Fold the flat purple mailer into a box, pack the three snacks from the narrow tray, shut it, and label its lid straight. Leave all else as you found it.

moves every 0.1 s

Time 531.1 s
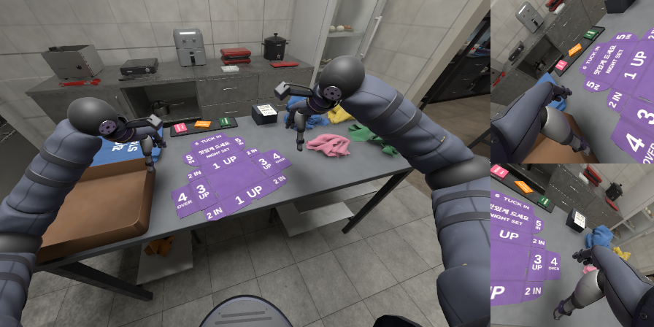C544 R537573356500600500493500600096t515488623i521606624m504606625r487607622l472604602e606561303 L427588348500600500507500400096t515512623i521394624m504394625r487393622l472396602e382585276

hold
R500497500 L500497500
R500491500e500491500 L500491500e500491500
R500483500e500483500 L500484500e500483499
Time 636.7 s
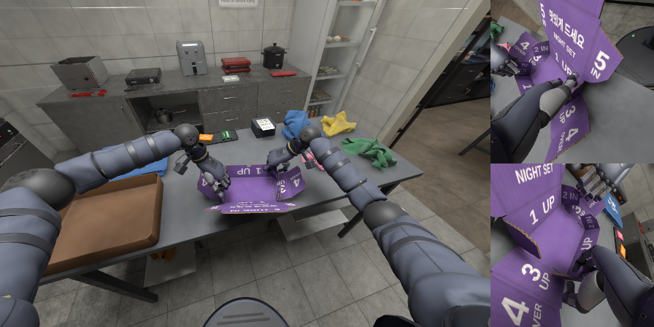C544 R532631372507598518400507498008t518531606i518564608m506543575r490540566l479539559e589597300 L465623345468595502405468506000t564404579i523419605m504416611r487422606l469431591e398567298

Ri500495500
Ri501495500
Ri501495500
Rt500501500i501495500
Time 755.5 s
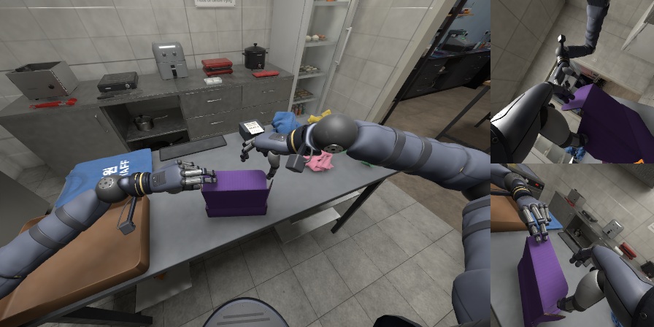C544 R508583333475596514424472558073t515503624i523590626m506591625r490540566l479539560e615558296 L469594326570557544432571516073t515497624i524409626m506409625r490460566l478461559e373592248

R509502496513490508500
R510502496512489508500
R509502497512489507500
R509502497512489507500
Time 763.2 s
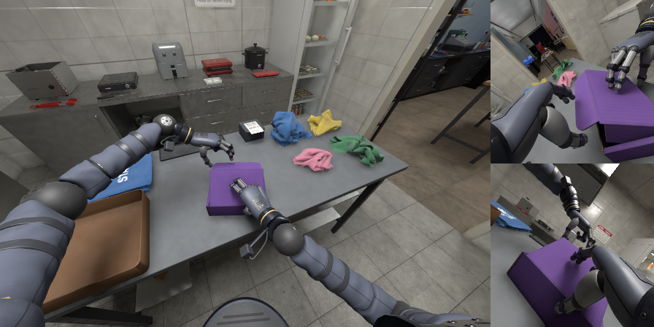C544 R494621331464574557460433562089t515495625i524599625m506599625r490541566l478539559e588628252 L475607365531595496406530484072t516496624i524409625m506409625r490460566l478461559e399575296

R494502501499502500500 L507500515504511511500
R494502500498502499500 L507501515504511511500
R495501500498502499500 L508501515504512512500
L508501515504512512500
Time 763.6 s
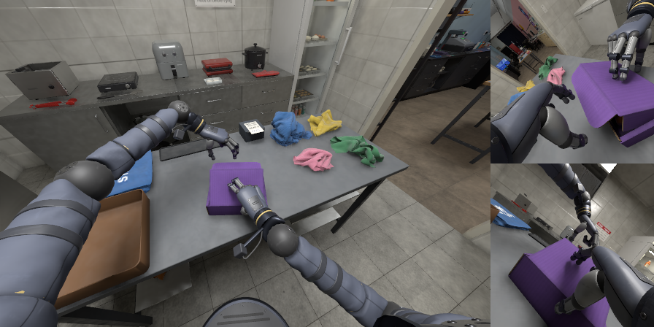C544 R492621331467575557462434564088t515495625i524599625m506597625r490541566l478539559e584630251 L478607372514599498401514503072t515497624i524409625m506409625r490460566l478461559e413569306

L509505512503509510500
Rm501499501 L511512505502506506500
R500501500500500500500m500499501 L510514500501503503500
Rm500499501 L504508499
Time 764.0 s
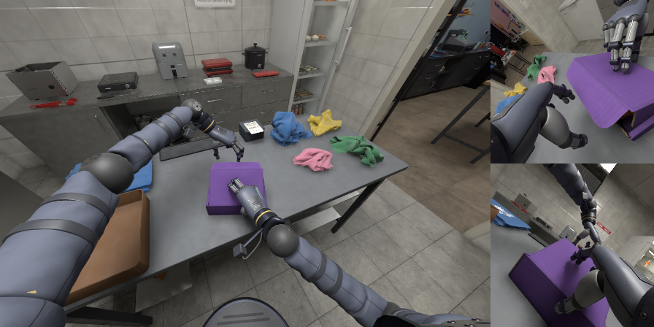C544 R492621331466575558462433564088t515495625i524599625m507598626r490541566l478539559e584630251 L482612374505600499401505511072t515497624i524409625m506409625r490460566l478461559e424566309

L501503499
Rm500499500
L500500500
R499501503499501499500 L500502499500501500500
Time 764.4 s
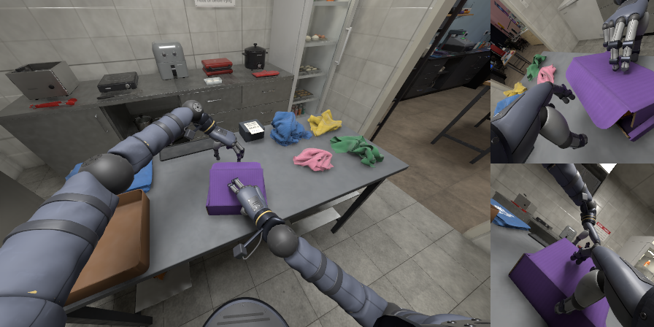C544 R492621331467575558462433564089t515495625i524599625m507598625r490541566l478539559e584630251 L482612374505600499401505511072t515497624i524409625m506409625r490460566l478461559e424567309

R497501506498502499500m500499500 L501506495499502500500
R497502506497502499500m500499500e494500510 L502510492497502500500
Rm500501501 L502512491494502500500
L502513491493501499500
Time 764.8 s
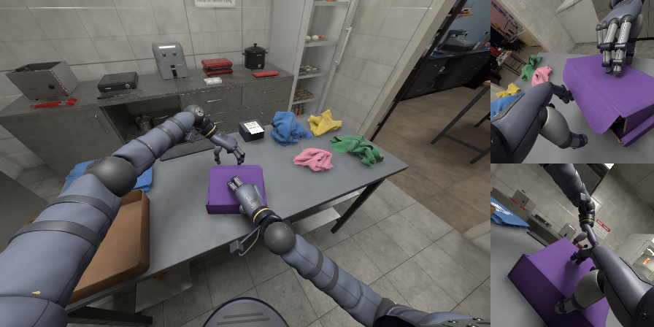C544 R492621333468576557463435566088t515495625i524599625m507597625r490541566l478539559e582630253 L482617371505600493401506513071t515497624i522412626m506409625r490460566l478461559e425569309

R500503502 L501513490493501499500
Rm499502501 L500511489494501500500i503497499
L500509488495501500500
R499503502498500499500 L501508487495501499500i504496500e493504496
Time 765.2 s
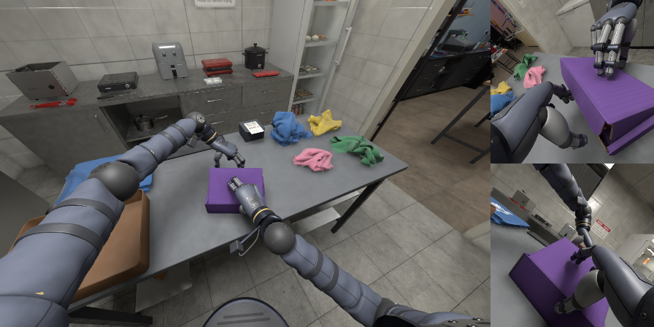C544 R492621333468576557463435566089t515495625i524599625m507598625r490541566l478539559e582630253 L482622366505599485401507513072t515497624i522411625m506409625r490460566l478461559e425572309

R499503503496500498500m498501500 L501506486496500499500
R499504505492500496500 L501504489497500500500i503496500
R498506507487501493500 L501502494496501500500
R497507507486500493500m499499501 L500501498496501499500i503497499
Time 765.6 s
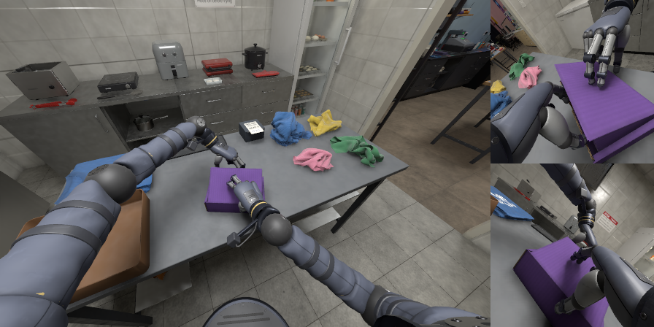C544 R491622334474584548460446574089t515495625i524599625m505600625r490541566l478539559e580629260 L483623362505598480401508512073t514498624i524409625m506409625r490460566l478461559e423573308

L500501499497501499500
R499505502496500498500m500499502
hold
Rm501499502 Lt501499501i503497500
